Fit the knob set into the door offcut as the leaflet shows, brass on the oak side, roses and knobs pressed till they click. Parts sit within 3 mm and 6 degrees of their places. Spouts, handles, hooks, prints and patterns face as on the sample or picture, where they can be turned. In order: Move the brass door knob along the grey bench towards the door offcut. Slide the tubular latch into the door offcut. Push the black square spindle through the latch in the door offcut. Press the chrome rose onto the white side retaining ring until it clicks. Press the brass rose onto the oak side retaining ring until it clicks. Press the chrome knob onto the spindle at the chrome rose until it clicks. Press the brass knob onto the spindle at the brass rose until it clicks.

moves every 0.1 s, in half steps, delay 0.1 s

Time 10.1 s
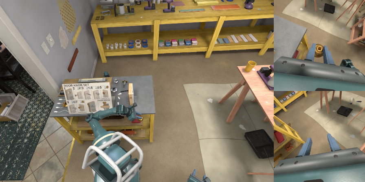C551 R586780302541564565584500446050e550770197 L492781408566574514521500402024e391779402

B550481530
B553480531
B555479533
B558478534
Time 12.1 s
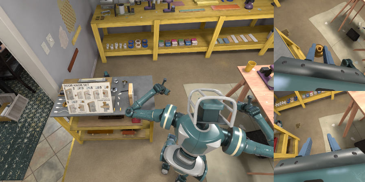C551 R689780434500564576600500500050e712770322 L553781473548574547570500428024e469779414

B566475539
B564476538
B563477537
B561477535
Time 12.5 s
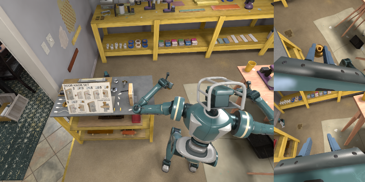C551 R701780472490564576599500513050e741770369 L561781493541574553579500438024e488779424

B559478534
B556479533
B553479532
B551480530
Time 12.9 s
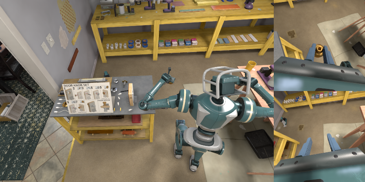C551 R706780499483564575598500522050e754770396 L565781507537574556584500446024e497779430

B548482528
B545483527
B542484525
B539485523
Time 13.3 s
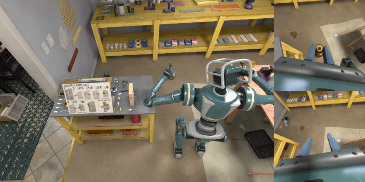C551 R709780527476564573595500531050e768770433 L568781522531574559589500454024e509779440

B536486521
B532487519
B528488517
B524490514
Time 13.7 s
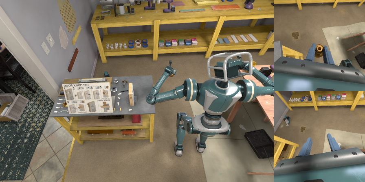C551 R710780545472564571593500537050e774770455 L569781531527574561591500459024e515779446

B520492512
B517494510
B513495508
B509496505
